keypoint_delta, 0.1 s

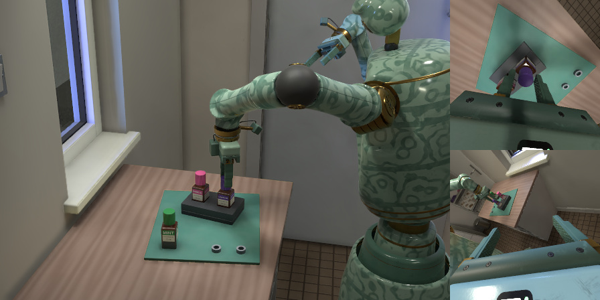R 315 565 1904, -69 51 -52, -36 39 85, 110. L 14 730 1374, 0 100 1, 20 1 -98, 40. Base. Camera 849, 1 43 91, 100 -1 0

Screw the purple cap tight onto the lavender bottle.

R500500500 L499500500525500512476500489 B500500500
